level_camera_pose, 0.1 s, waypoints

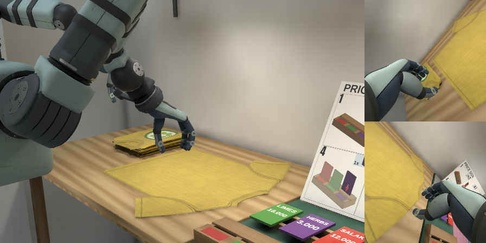R -39 314 1076, 0 100 0, 91 0 41, 39, tips 13 15 104, 18 66 105, 3 68 105, -10 67 102. L -189 252 1393, 0 100 0, -79 0 -61, 39, tips 13 -15 104, 18 -66 105, 3 -68 105, -10 -67 102. Base. Camera 465, -1 23 97, 100 5 0
R490578519500600500591500541039t500500500i500500500m500500500r500500500 L453563598500600500421500439039t500500500i500500500m500500500r500500500 B500500500

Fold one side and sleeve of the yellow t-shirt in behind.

R487581519500600501590500543041t500498500m500498500r500499500 L451569597500600500421500438041t500502500m500502500r500502500 B499500500
